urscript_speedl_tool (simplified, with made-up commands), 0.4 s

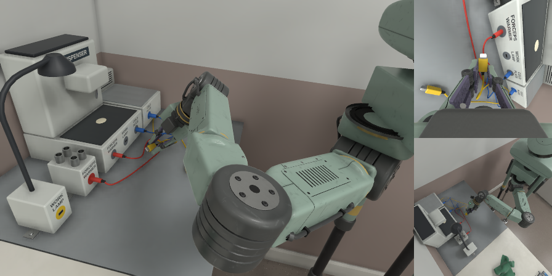R -111 430 638, -55 80 25, -62 -59 51, 17. Base. Camera 503, 4 53 85, 100 -8 0

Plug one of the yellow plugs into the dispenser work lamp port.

speedl(in_tool([-0.017, 0.065, 0.032, 0.24, -0.19, 1.68]), a=5)
rq_move(236)
set_base([0.000, 0.000, 0.000])
